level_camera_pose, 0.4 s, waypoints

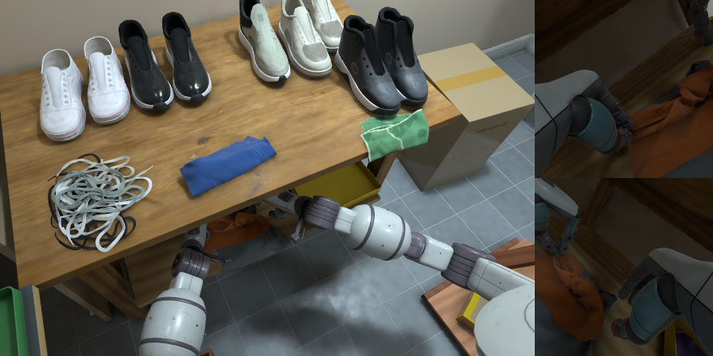R 12 1065 601, -28 93 25, -70 -37 61, 36, tips 21 30 153, 30 86 155, 6 86 154. L -203 1103 544, -6 92 40, 15 40 -90, 0, tips 22 -47 154, 31 -64 155, 6 -61 153. Base. Camera 1495, 1 83 56, 100 -1 0
R503766400472593525430463561036t500500500i500500500m500500500 L449776386494592540515540410000t500500500i500500500m500500500 B500500500

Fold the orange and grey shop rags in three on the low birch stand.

R505764405469593520422463550036 Lt503472489i498521491m500506497
